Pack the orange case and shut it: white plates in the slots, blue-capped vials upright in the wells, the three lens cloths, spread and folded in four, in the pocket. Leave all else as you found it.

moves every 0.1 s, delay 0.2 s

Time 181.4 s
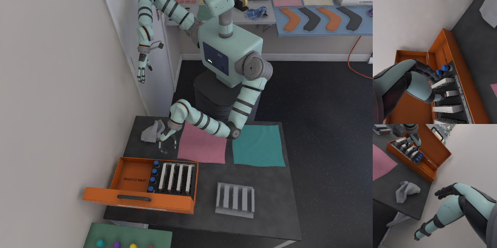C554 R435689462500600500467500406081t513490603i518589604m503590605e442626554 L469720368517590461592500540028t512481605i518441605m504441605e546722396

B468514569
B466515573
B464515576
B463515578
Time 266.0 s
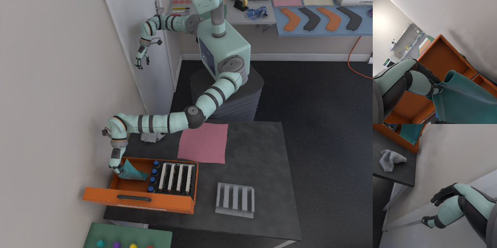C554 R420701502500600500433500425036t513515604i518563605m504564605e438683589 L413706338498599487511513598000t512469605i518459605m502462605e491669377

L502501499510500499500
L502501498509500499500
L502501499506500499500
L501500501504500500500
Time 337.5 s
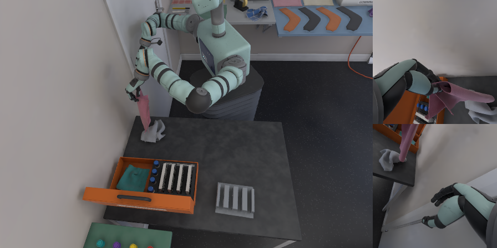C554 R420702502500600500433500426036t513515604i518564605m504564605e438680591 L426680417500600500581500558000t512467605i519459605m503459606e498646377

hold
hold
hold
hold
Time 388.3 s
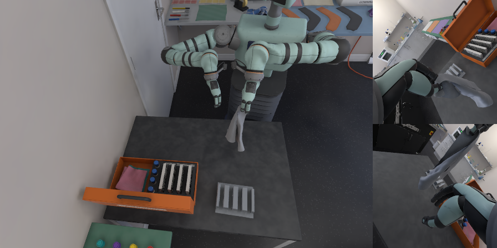C554 R518702425500600500517500401036t513515604i518564605m504564605e460680494 L541666382500600500523500597000t513464603i518453605m503454605e621630415

hold
hold
hold
hold
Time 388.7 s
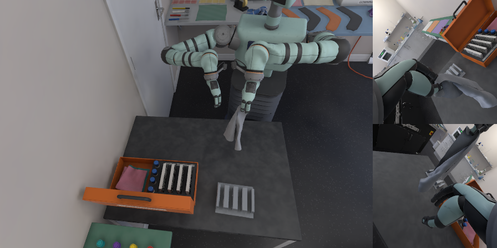C554 R518702425500600500517500401036t513515604i518564605m504564605e460680494 L541666382500600500523500597000t513464603i518453605m503454605e621630415

hold
hold
hold
hold
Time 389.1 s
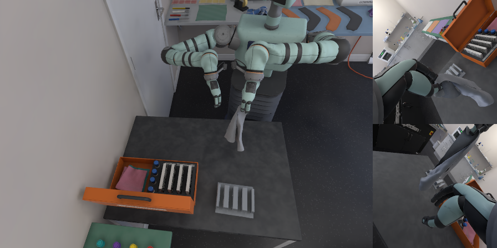C554 R518702425500600500517500401036t513515604i518564605m504564605e460680494 L541666382500600500523500597000t513464603i518453605m503454605e621630415

hold
hold
hold
hold
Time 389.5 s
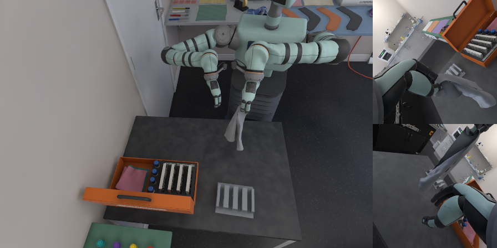C554 R518702425500600500517500401036t513515604i518564605m504564605e460680494 L541666382500600500523500597000t513464603i518453605m503454605e621630415

hold
hold
hold
hold
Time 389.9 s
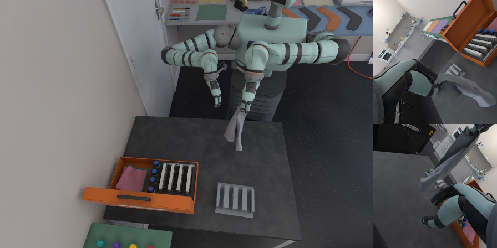C554 R518702425500600500517500401036t513515604i518564605m504564605e460680494 L541666382500600500523500597000t513464603i518453605m503454605e621630415

hold
hold
hold
hold
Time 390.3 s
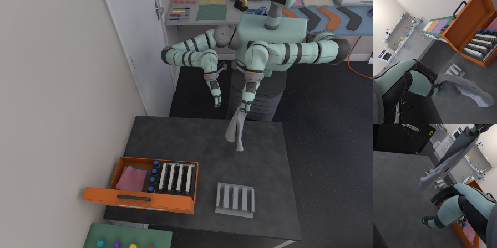C554 R518702425500600500517500401036t513515604i518564605m504564605e460680494 L541666382500600500523500597000t513464603i518453605m503454605e621630415

hold
hold
hold
hold
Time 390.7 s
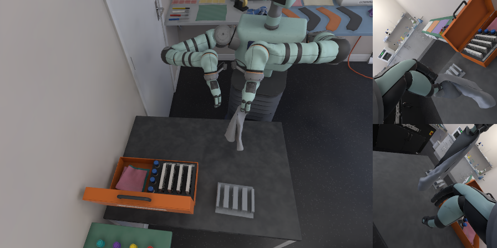C554 R518702425500600500517500401036t513515604i518564605m504564605e460680494 L541666382500600500523500597000t513464603i518453605m503454605e621630415

hold
hold
hold
hold
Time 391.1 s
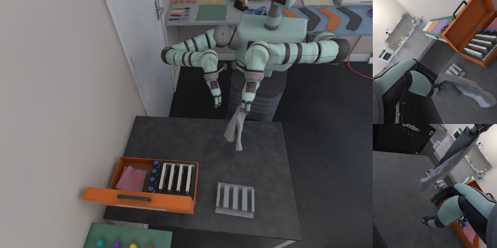C554 R518702425500600500517500401036t513515604i518564605m504564605e460680494 L541666382500600500523500597000t513464603i518453605m503454605e621630415

hold
hold
hold
hold
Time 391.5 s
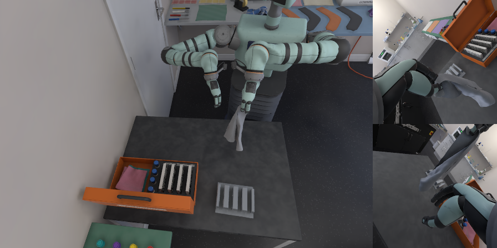C554 R518702425500600500517500401036t513515604i518564605m504564605e460680494 L541666382500600500523500597000t513464603i518453605m503454605e621630415

hold
hold
L505504501
L509510501500499500500
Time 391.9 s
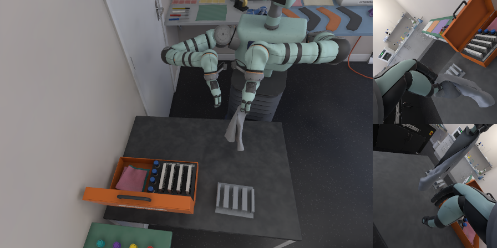C554 R518702425500600500517500401036t513515604i518564605m504564605e460680494 L541666382500600500523500597000t513464603i518453605m503454605e621630415

L514516500
L518521500500498500500
L521523500
L521522500500498500500
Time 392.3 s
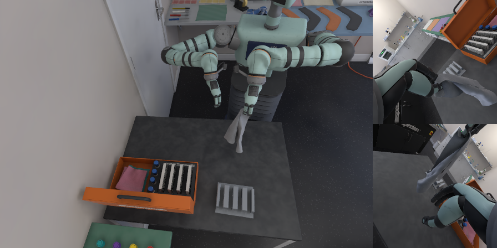C554 R518702425500600500517500401036t513515604i518564605m504564605e460680494 L546674382500600500521501598000t513464603i518453605m503454605e627632412

L522520500
L523519500
L524518500
L524519499501499499500
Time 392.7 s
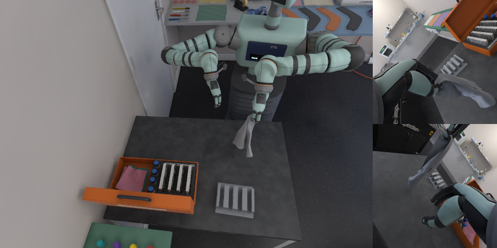C554 R518702425500600500517500401036t513515604i518564605m504564605e460680494 L555684381499600499520501598000t513464603i518453605m503454605e636635409

L524519499
L524519499
L524518499
L524519500500499500500
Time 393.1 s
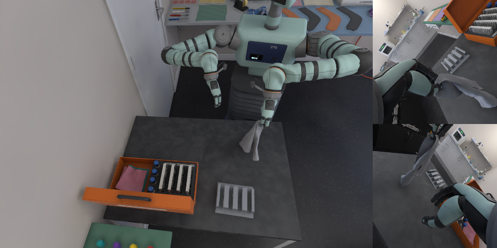C554 R518702425500600500517500401036t513515604i518564605m504564605e460680494 L565693381500600500519500598000t513464603i518453605m503454605e645639407

L523520500
L522520500
L522520500
L522521499
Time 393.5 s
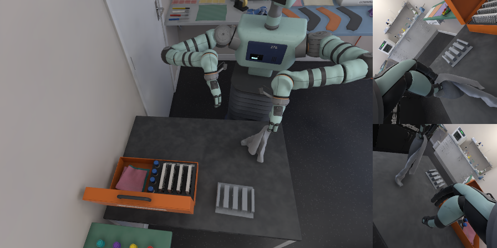C554 R518702425500600500517500401036t513515604i518564605m504564605e460680494 L575702380500600500518500598000t513464603i518453605m503454605e653643406

L521521499
L522521500
L522520500
L521520499
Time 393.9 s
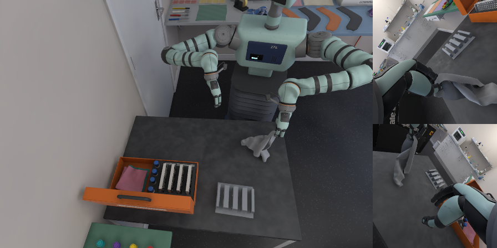C554 R518702425500600500517500401036t513515604i518564605m504564605e460680494 L584712379500600500518500598000t513464603i518453605m503454605e662649406

L521521500
L522521500
L522520500
L521520500500501500500
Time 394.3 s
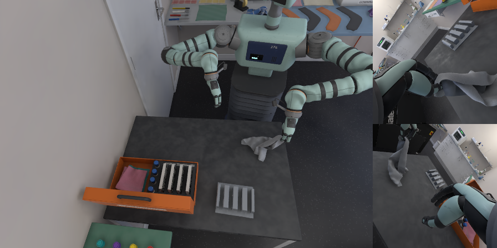C554 R518702425500600500517500401036t513515604i518564605m504564605e460680494 L594722379500600500518500598000t513464603i518453605m503454605e669654407

L521521500
L521521500
L519518500
L516515500500501500500
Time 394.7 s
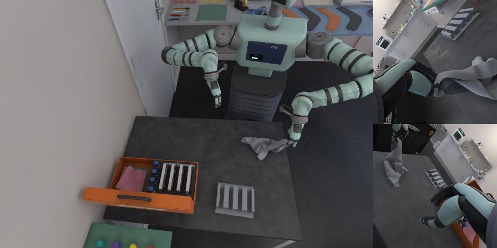C554 R518702425500600500517500401036t513515604i518564605m504564605e460680494 L603731378500600500519500598000t513464603i518453605m503454605e677660409

L512512500
L509508500
hold
hold
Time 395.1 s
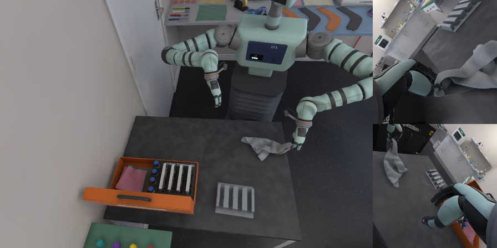C554 R518702425500600500517500401036t513515604i518564605m504564605e460680494 L608737378500600500520500598000t513464603i518453605m503454605e681663411

hold
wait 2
L499499501
hold
hold
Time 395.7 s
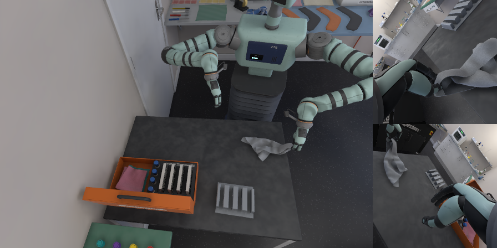C554 R518702425500600500517500401036t513515604i518564605m504564605e460680494 L608738378500600500520500598000t513464603i518453605m503454605e681663411

hold
R506502498498501500500t500501500
R513506493496502500500t500506499i500497500m500498500
R521510488495502499500t500502500i500498500
R526513485494503499500t500504500i500498500m500499500
